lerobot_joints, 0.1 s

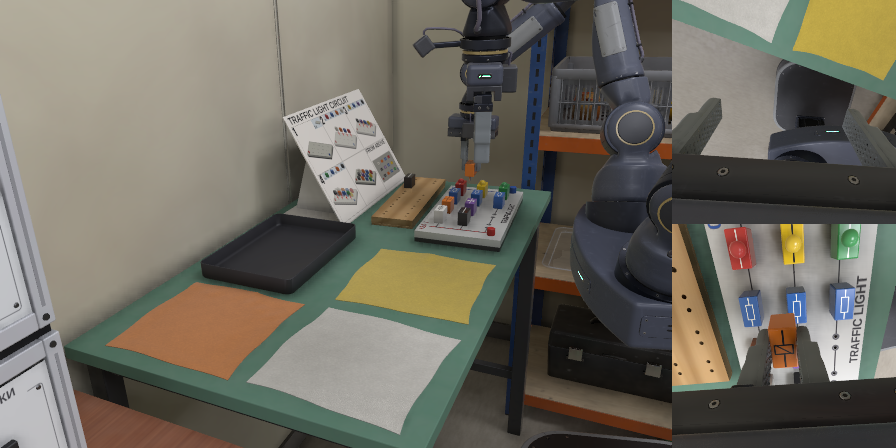R joints 7 13 -10 113 -22 50 99, 376 -337 131, 1 0 -100, -98 21 -1, 21. L joints -30 3 -14 97 -19 86 19, 369 210 323, 0 0 -100, 0 -100 0, 110. Torso joints 496. Base. Camera 390 1112 550, 21 -91 -37, -98 -20 -4
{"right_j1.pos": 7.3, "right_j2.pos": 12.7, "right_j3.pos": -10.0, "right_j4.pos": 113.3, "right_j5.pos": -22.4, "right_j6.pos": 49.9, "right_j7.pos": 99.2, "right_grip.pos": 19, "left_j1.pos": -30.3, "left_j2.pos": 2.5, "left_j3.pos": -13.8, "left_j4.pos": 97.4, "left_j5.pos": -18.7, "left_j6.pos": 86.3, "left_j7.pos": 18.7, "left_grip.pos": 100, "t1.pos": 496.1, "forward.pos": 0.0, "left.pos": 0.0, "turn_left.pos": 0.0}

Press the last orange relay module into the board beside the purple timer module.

{"right_j1.pos": 3.6, "right_j2.pos": 9.4, "right_j3.pos": -9.1, "right_j4.pos": 119.8, "right_j5.pos": -24.2, "right_j6.pos": 48.8, "right_j7.pos": 105.5, "right_grip.pos": 0, "left_j1.pos": -30.2, "left_j2.pos": 2.5, "left_j3.pos": -13.8, "left_j4.pos": 97.5, "left_j5.pos": -18.7, "left_j6.pos": 86.3, "left_j7.pos": 18.7, "left_grip.pos": 100, "t1.pos": 496.1, "forward.pos": 0.0, "left.pos": 0.0, "turn_left.pos": 0.0}
